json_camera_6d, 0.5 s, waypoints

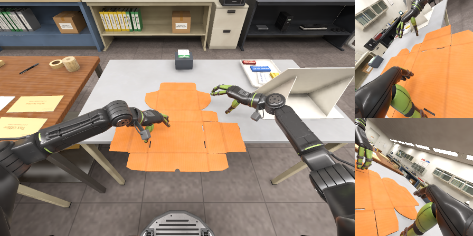R 205 -76 710, -47 26 85, -61 -79 -10, 96, tips 15 -12 123, 21 101 126, 4 107 125, -13 106 121, -28 104 102. L -85 60 635, 2 63 78, -72 55 -42, 96, tips 15 13 123, 21 -106 124, 4 -107 126, -13 -107 122, -27 -103 103. Base. Head 0 50. Camera 1364, 0 -64 -77
{"right": {"position": [0.205, -0.076, 0.710], "rotation": [-0.641, 0.561, -0.523, -0.610, -0.787, -0.097], "gripper": 0.096, "thumb": [0.015, -0.012, 0.123], "index": [0.021, 0.101, 0.126], "middle": [0.004, 0.107, 0.125], "ring": [-0.013, 0.106, 0.121], "little": [-0.028, 0.104, 0.102]}, "left": {"position": [-0.085, 0.060, 0.635], "rotation": [0.690, 0.554, -0.465, -0.723, 0.547, -0.421], "gripper": 0.096, "thumb": [0.015, 0.013, 0.123], "index": [0.021, -0.106, 0.124], "middle": [0.004, -0.107, 0.126], "ring": [-0.013, -0.107, 0.122], "little": [-0.027, -0.103, 0.103]}, "base": [0.000, 0.000, 0.000], "head": [0.000, 0.874]}

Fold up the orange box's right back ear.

{"right": {"position": [0.205, -0.088, 0.703], "rotation": [-0.443, 0.689, -0.574, -0.636, -0.693, -0.340], "gripper": 0.096, "thumb": [0.015, -0.012, 0.123], "index": [0.021, 0.106, 0.124], "middle": [0.004, 0.106, 0.125], "ring": [-0.012, 0.107, 0.121], "little": [-0.028, 0.104, 0.102]}, "left": {"position": [-0.045, 0.070, 0.666], "rotation": [0.692, 0.554, -0.463, -0.722, 0.520, -0.457], "gripper": 0.096, "thumb": [0.015, 0.013, 0.123], "index": [0.021, -0.105, 0.124], "middle": [0.004, -0.106, 0.125], "ring": [-0.012, -0.107, 0.122], "little": [-0.028, -0.105, 0.102]}, "base": [0.000, 0.000, 0.000], "head": [0.002, 0.873]}
